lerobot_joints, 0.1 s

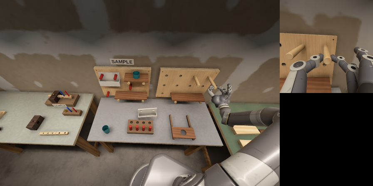R joints 33 58 18 101 -28 -77 117, 819 -63 403, 93 38 1, 38 -93 0, 17, tips 0 -19 175, 30 95 176, 0 21 177, -30 95 176. Torso joints 950. Base. Head 28 50. Camera 8 193 1045, 57 30 -77, 47 -88 0
{"j1.pos": 33.4, "j2.pos": 58.3, "j3.pos": 18.4, "j4.pos": 101.5, "j5.pos": -28.3, "j6.pos": -76.7, "j7.pos": 117.1, "grip.pos": 11, "thumb_x.pos": 0.0, "thumb_y.pos": -19.4, "thumb_z.pos": 174.7, "index_x.pos": 30.3, "index_y.pos": 94.8, "index_z.pos": 176.2, "middle_x.pos": 0.0, "middle_y.pos": 21.2, "middle_z.pos": 177.3, "ring_x.pos": -30.3, "ring_y.pos": 94.8, "ring_z.pos": 176.1, "t1.pos": 950.3, "forward.pos": 0.0, "left.pos": 0.0, "turn_left.pos": 0.0, "pan.pos": 28.0, "tilt.pos": 50.1}

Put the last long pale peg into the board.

{"j1.pos": 33.1, "j2.pos": 58.5, "j3.pos": 18.5, "j4.pos": 100.9, "j5.pos": -28.3, "j6.pos": -76.3, "j7.pos": 117.1, "grip.pos": 1, "thumb_x.pos": 0.0, "thumb_y.pos": 8.2, "thumb_z.pos": 161.2, "index_x.pos": 30.3, "index_y.pos": 94.4, "index_z.pos": 176.3, "middle_x.pos": 0.0, "middle_y.pos": -23.7, "middle_z.pos": 151.3, "ring_x.pos": -30.3, "ring_y.pos": 94.9, "ring_z.pos": 176.0, "t1.pos": 950.3, "forward.pos": 0.1, "left.pos": 0.0, "turn_left.pos": 0.0, "pan.pos": 28.0, "tilt.pos": 50.1}
